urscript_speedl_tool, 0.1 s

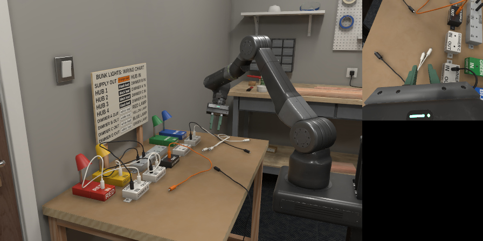R 166 469 1536, -19 84 -50, -98 -14 14, 27. Base. Camera 567, 0 27 96, 100 1 0

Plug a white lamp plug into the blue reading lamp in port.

speedl(in_tool([-0.040, -0.038, 0.051, -0.23, 0.63, 0.76]), a=5)
rq_move(191)
set_base([0.000, 0.000, 0.00])
